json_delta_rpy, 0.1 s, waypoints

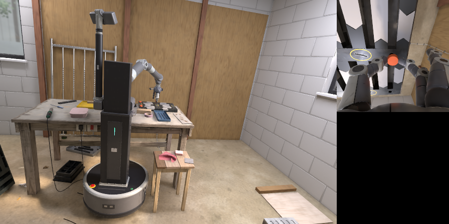R 726 -297 78, 8 1 -100, 99 15 8, 25, tips 0 -25 175, 30 95 176, 0 23 177, -30 95 176. Base. Camera -1557 -324 600, 96 -6 -28, -3 -99 11

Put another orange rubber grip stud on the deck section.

{"arm": {"position": {"x": -0.1, "y": -2.0, "z": -10.0}, "rotation": {"roll": -0.2, "pitch": 0.2, "yaw": -0.2}, "grip": 0.07, "thumb": {"thumb_x": 0.0, "thumb_y": 17.7, "thumb_z": -6.4}, "index": {"index_x": 0.0, "index_y": -0.1, "index_z": 0.1}, "middle": {"middle_x": 0.0, "middle_y": -26.7, "middle_z": -10.7}, "ring": {"ring_x": 0.0, "ring_y": -0.3, "ring_z": 0.1}}, "base": {"forward": 0.1, "left": 0.0, "turn_left": 0.0}}
